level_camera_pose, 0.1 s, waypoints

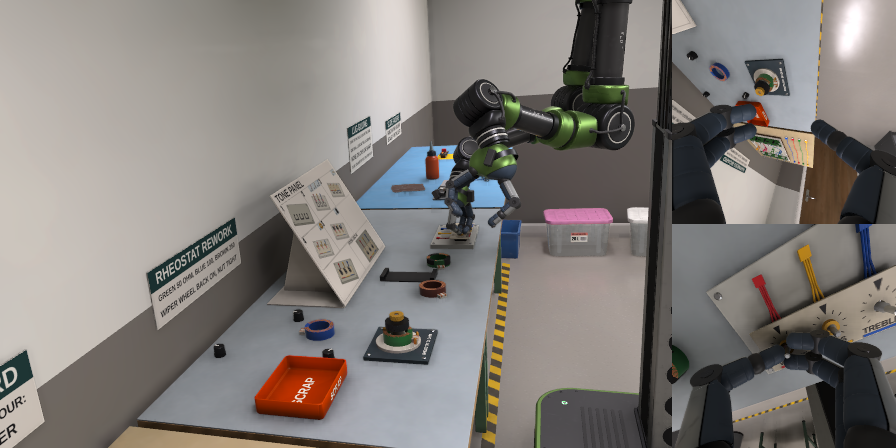R 308 544 1677, 2 100 1, 61 -2 79, 0, tips 0 -7 128, 12 11 131, -12 6 129. L 238 342 1149, -42 87 -27, 82 23 -52, 56, tips 0 37 134, 12 -36 136, -12 -36 136. Base. Camera 572, -2 28 96, 100 9 0
R577636669502600501561498579000t500500500i500500500m500500500 L560586537458587473582523448056t500500500i500500500m500500500 B500500500

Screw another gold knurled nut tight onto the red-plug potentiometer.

R577636669500600500589500545000t500502499i500495498m500498500 L559586537458587473582523448054t500499500
